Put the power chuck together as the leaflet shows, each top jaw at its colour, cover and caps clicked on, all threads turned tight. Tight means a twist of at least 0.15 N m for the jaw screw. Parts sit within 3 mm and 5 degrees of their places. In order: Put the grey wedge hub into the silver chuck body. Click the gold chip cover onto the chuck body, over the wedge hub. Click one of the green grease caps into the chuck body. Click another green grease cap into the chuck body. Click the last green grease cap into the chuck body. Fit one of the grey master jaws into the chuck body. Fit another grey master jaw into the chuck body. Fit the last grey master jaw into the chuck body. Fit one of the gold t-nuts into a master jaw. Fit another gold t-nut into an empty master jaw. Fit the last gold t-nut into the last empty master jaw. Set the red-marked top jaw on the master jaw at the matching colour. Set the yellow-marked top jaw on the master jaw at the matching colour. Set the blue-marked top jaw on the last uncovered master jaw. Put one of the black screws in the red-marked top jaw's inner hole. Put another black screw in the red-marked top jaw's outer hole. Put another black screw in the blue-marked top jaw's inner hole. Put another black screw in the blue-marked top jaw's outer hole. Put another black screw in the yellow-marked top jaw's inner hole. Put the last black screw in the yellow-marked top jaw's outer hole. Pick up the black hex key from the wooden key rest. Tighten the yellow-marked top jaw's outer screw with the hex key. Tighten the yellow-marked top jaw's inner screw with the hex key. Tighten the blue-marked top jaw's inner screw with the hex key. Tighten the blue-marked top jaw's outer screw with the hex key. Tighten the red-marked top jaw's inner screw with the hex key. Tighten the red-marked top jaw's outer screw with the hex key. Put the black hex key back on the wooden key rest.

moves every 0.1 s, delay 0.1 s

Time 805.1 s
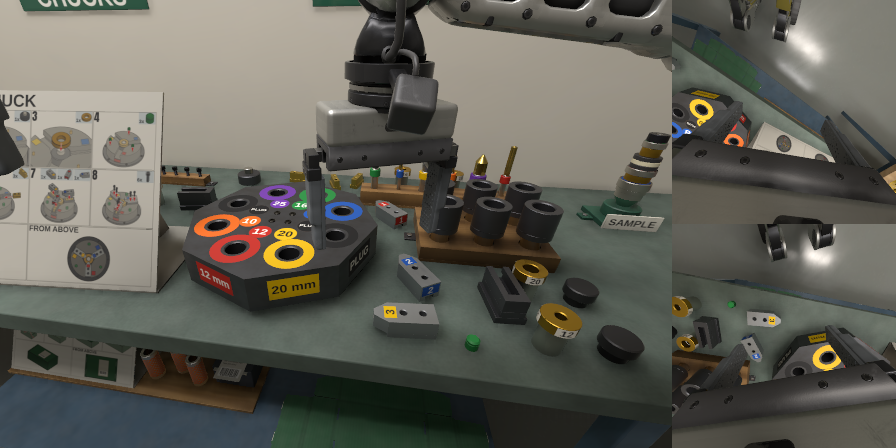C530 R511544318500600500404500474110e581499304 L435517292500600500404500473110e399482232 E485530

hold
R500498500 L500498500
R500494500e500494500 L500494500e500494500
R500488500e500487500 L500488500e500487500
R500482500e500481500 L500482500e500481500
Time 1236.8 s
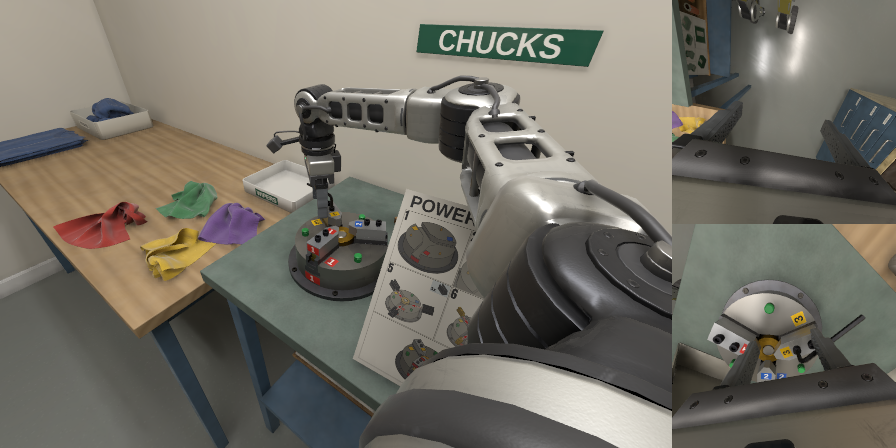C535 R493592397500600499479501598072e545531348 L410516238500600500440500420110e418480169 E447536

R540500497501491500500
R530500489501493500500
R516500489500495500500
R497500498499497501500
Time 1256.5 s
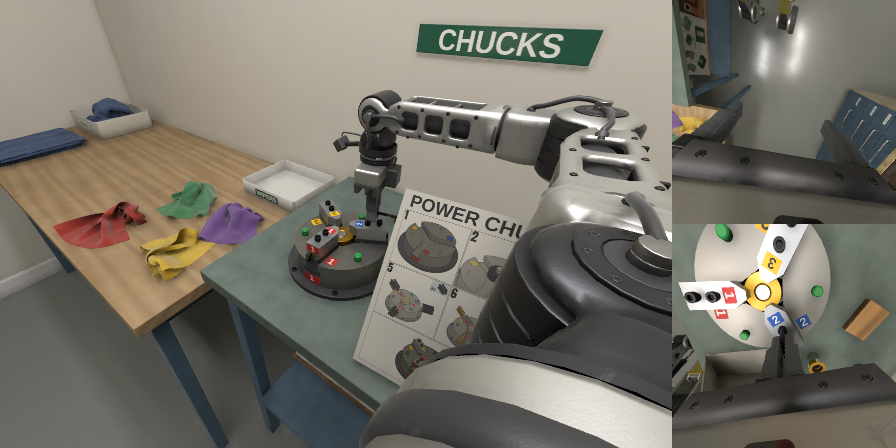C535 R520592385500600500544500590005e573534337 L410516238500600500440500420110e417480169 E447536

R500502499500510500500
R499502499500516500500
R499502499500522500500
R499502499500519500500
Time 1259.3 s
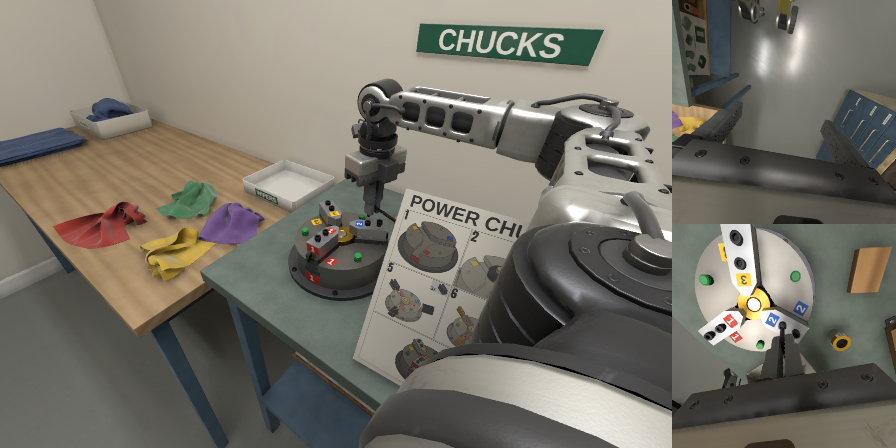C535 R519588384500600500583500556005e574534337 L410516238500600500440500420110e417480169 E447536

hold
R507500499500493500500
R514500499500486500500
R516500498500484500500
R514501498500486500500
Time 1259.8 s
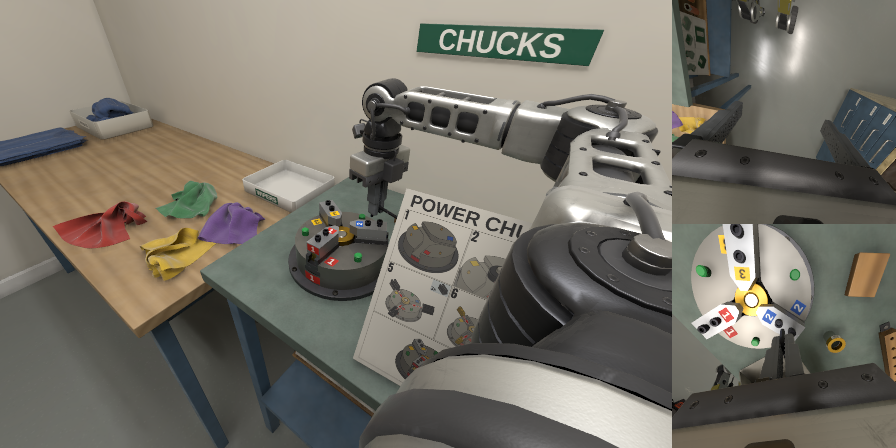C535 R522588383500600500577500564005e576534335 L410516238500600500440500420110e417480169 E447536

R508501499500492500500
R503500500500497500500
hold
hold
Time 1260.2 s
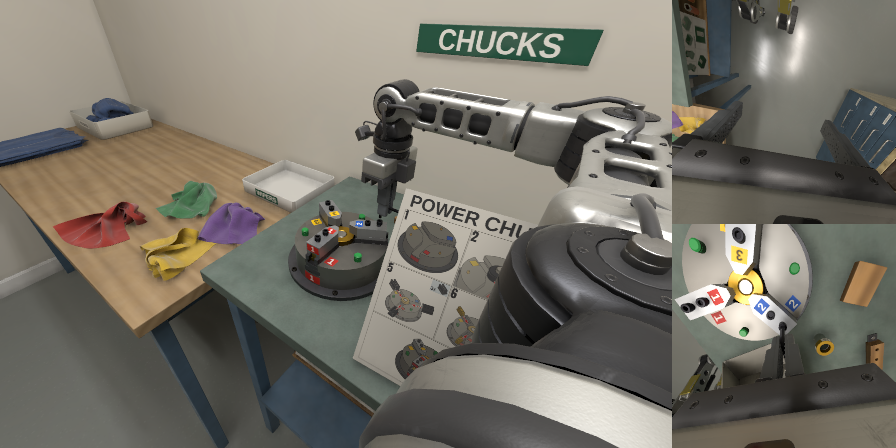C535 R526588383500600500567500574005e578534334 L410516238500600500440500420110e417480169 E447536

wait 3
R499502500500501500500
R499504500500502500500
R500505500
R500505500
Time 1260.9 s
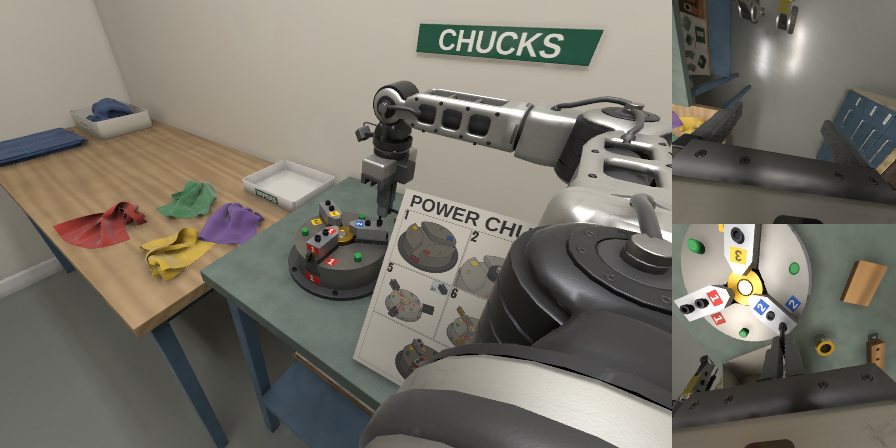C535 R525589383500600500568500573005e578534334 L410516238500600500440500420110e417480169 E447536

R500504500
R500503500
R500502500500503500500
R500502500500506500500
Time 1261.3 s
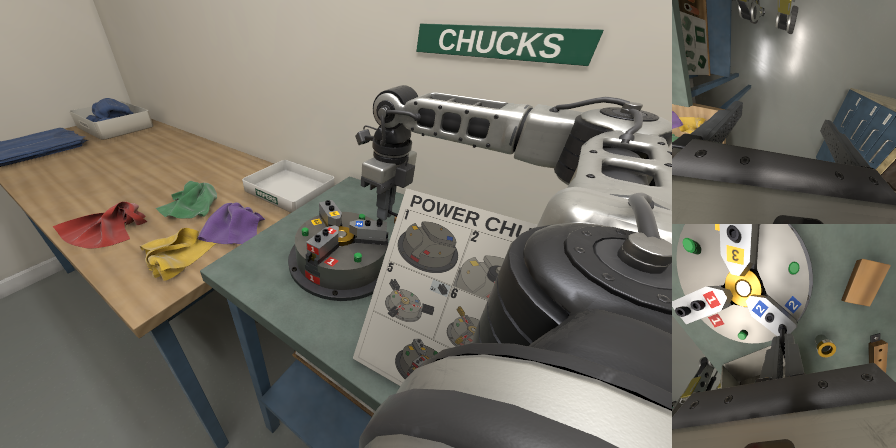C535 R525590383500600500568500573005e578534334 L410516238500600500440500420110e417480169 E447536

R500502500500508500500
R499502500500509500500
R499501500500508500500
R499500500500507500500
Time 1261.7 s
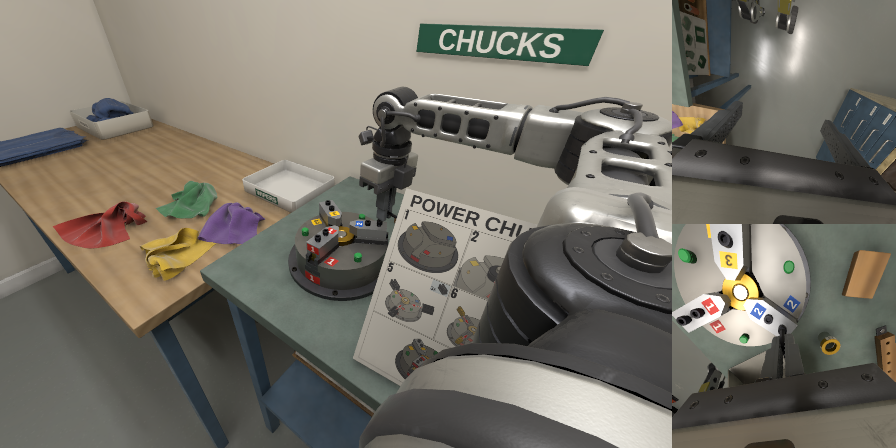C535 R525591383500600500576500565005e578534334 L410516238500600500440500420110e417480169 E447536

R500501500500503500500
R500503500500498500500
R500503500500498500500
R500501500500500500500
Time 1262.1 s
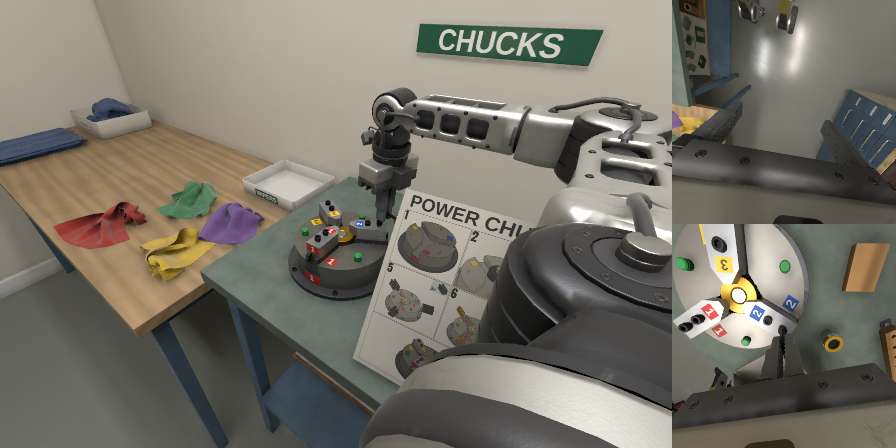C535 R525591383500600500579500562005e578534334 L410516238500600500440500420110e417480169 E447536

R500501500500501500500
hold
hold
R500501500500500500540
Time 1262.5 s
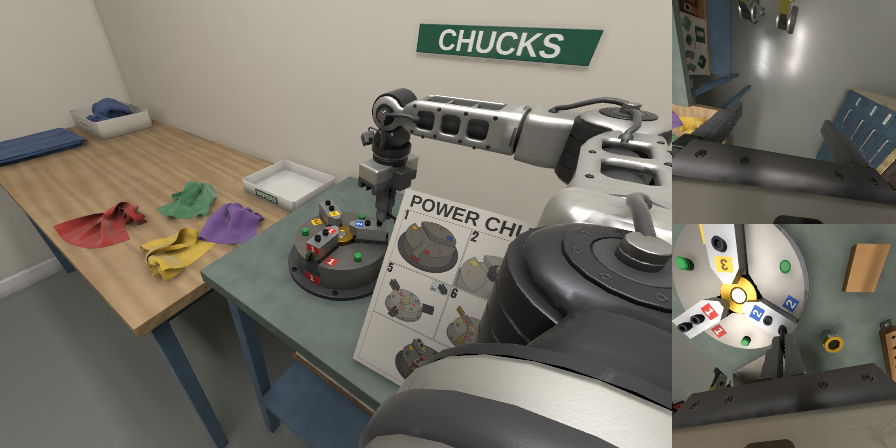C535 R525591383500600500579500561005e578534334 L410516238500600500440500420110e417480169 E447536

R500501500500500500540
R500501500500500500540
R500500500500500500527
hold
